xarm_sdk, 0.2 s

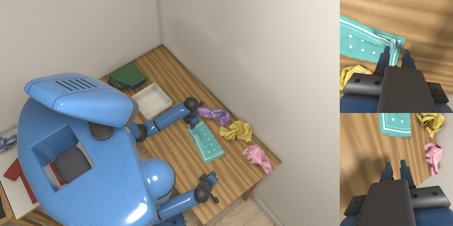R 404 -194 893, 64 33 -69, 76 -11 64, 20. L 511 118 887, 0 0 -100, 5 100 0, 30. Base. Camera -26 -515 2378, 28 44 -85, 80 -60 -5
right.set_servo_cartesian([403.6, -193.6, 892.8, 137.2, -18.8, 98.0])
right.set_gripper_position(185)
left.set_servo_cartesian([511.0, 118.4, 887.2, -180.0, -0.1, 177.2])
left.set_gripper_position(272)
base.move(0.0, 0.0, 0.0)

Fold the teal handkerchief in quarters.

right.set_servo_cartesian([403.5, -193.2, 892.6, 137.3, -18.8, 98.0])
left.set_servo_cartesian([510.9, 117.7, 884.4, -180.0, -0.1, 177.2])
base.move(0.0, -0.1, 0.0)
